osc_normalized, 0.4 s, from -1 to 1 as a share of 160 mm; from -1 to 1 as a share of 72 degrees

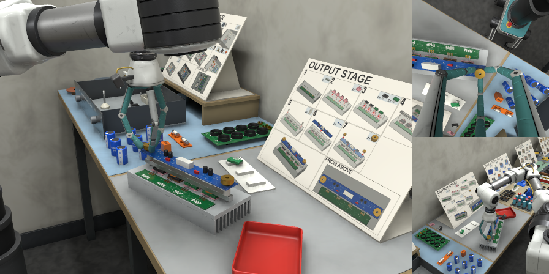R 361 -207 879, 0 0 -100, 21 98 0, 23, tips 0 -19 200, 15 9 200, -15 9 200. Base. Camera -59 -1003 1246, 55 75 -36, 80 -59 0

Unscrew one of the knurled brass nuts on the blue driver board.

[0.002, -0.001, 0.004, 0.000, 0.001, 0.256, 0.93, 0.000, 0.031, -0.016, -0.048, -0.031, -0.018, 0.043, -0.031, -0.021, 0.000, 0.000, 0.000]
